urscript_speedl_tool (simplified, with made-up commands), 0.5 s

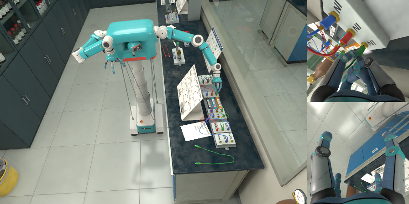R -384 936 1239, 0 100 0, 100 0 3, 126, tips 0 -73 123, 72 0 123, 0 72 123, -72 0 123. L 464 1302 1258, -1 69 -72, -2 72 69, 0, tips 0 -18 96, 10 0 126, 0 17 68, -5 0 124. Base. Camera 2226, -6 74 67, 100 8 0

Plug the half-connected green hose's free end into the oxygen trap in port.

right: speedl(in_tool([0.000, 0.000, 0.000, 0.00, 0.00, 0.00]), a=5)
right: rq_move(0)
right: set_thumb([0.000, 0.000, 0.000])
right: set_index([0.000, 0.000, 0.000])
right: set_middle([0.000, 0.000, 0.000])
right: set_ring([0.000, 0.000, 0.000])
left: speedl(in_tool([0.000, -0.002, -0.002, 0.00, 0.00, 0.00]), a=5)
left: rq_move(255)
left: set_thumb([0.000, 0.000, 0.000])
left: set_index([-0.011, 0.000, -0.008])
left: set_middle([0.000, 0.000, 0.000])
left: set_ring([-0.015, 0.000, 0.005])
set_base([0.000, 0.000, 0.000])
